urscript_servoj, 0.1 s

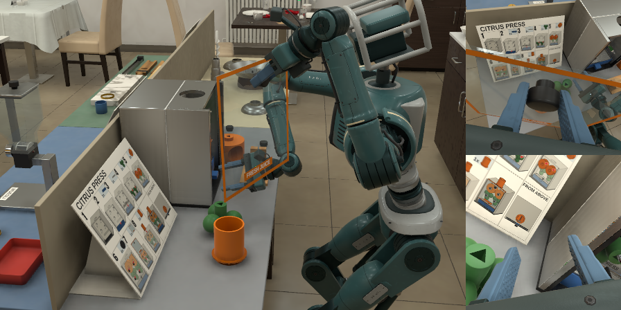R joints 104 -11 -129 107 -152 95 92, 480 62 907, 97 2 -26, 20 -70 69, 58. L joints 150 75 -82 91 -65 105 3, 343 389 1324, 65 -36 -67, -48 -88 -1, 35. Torso joints 330. Base. Camera 253 1583 1685, 12 -90 -41, -99 -13 -1
servoj([1.8144, -0.1944, -2.2444, 1.8758, -2.6519, 1.6510, 1.5994]) # right
rq_move(120) # right
servoj([2.6220, 1.3163, -1.4386, 1.5942, -1.1260, 1.8364, 0.0603]) # left
rq_move(174) # left
set_torso([0.330])
set_base([0.000, 0.000, 0.0000])

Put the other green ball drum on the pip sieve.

servoj([1.8149, -0.1919, -2.2454, 1.8794, -2.6541, 1.6514, 1.6020]) # right
servoj([2.6241, 1.3135, -1.4368, 1.5955, -1.1257, 1.8345, 0.0644]) # left
rq_move(255) # left
set_base([0.001, 0.007, 0.0002])
